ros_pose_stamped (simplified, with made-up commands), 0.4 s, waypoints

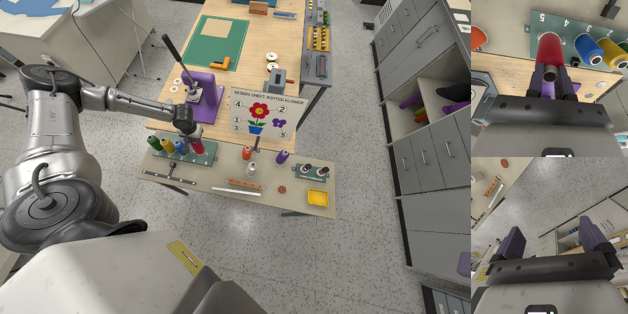R 384 -347 603, 0 0 -100, 0 -100 0, 94. L 352 407 229, 0 -1 -100, -46 89 0, 23. Base. Head 39 69. Camera 203 35 894, 28 23 -93, 63 -77 0
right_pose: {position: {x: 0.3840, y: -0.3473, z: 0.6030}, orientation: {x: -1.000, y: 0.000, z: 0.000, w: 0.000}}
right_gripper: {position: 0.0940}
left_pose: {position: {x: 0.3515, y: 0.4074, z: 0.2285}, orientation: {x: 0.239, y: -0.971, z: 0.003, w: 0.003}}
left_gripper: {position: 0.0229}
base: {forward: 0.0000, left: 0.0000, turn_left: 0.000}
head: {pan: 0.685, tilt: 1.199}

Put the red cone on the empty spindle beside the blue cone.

right_pose: {position: {x: 0.3841, y: -0.3473, z: 0.6030}, orientation: {x: -1.000, y: 0.000, z: 0.000, w: 0.000}}
left_pose: {position: {x: 0.3339, y: 0.4482, z: 0.2037}, orientation: {x: 0.239, y: -0.971, z: 0.001, w: 0.003}}
left_gripper: {position: 0.0186}
base: {forward: 0.0001, left: 0.0000, turn_left: 0.000}
